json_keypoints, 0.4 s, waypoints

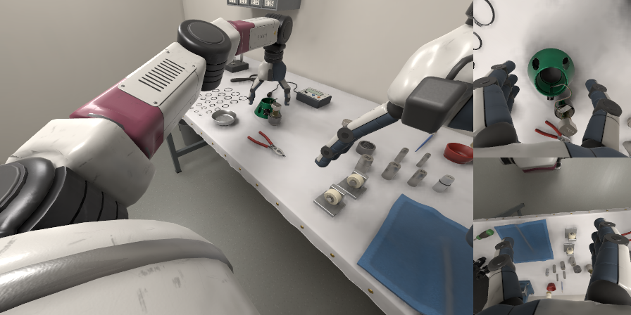R 453 77 220, 0 0 -100, 0 100 0, 126, tips 0 -75 145, 23 74 147, 0 74 147, -23 74 147. L 748 558 55, 10 8 -99, 62 -79 0, 115, tips 0 67 145, 23 -66 147, 0 -66 147, -23 -66 147. Camera 228 67 385, 45 60 -66, 80 -60 0
{"right": {"points": [453.6, 77.0, 339.8, 453.2, 4.3, 219.6, 453.1, 150.4, 219.9], "thumb": [0.0, -75.3, 145.1], "index": [23.0, 73.6, 146.7], "middle": [0.0, 73.6, 146.7], "ring": [-23.0, 73.6, 146.7]}, "left": {"points": [735.6, 548.9, 173.8, 789.4, 505.0, 54.9, 706.0, 611.4, 54.6], "thumb": [0.0, 67.3, 145.3], "index": [23.0, -65.7, 146.9], "middle": [0.0, -65.7, 146.9], "ring": [-23.0, -65.7, 146.9]}}

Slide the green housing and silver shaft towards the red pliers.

{"right": {"points": [453.9, 77.1, 339.5, 453.4, 4.3, 219.3, 453.3, 150.4, 219.7]}, "left": {"points": [738.4, 551.3, 145.7, 792.7, 507.5, 26.7, 708.8, 614.4, 26.7], "thumb": [0.0, 67.7, 145.3], "index": [23.0, -66.1, 146.8], "middle": [0.0, -66.1, 146.8], "ring": [-23.0, -66.1, 146.8]}}
